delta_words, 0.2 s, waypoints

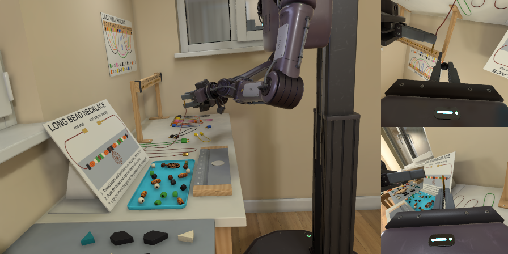R -36 229 1326, -78 2 -63, -61 19 77, 4. L -34 176 1262, -78 16 61, -58 20 -79, 17. Base. Camera 417, -2 24 97, 100 8 0

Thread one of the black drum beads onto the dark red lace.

R left 3 up 2 tipaway 5 ccw 1 tipleft 5 close 4 L right 4 up 15 away 25 tipnear 1 cw 7 tipleft 8 close 7 B500500500
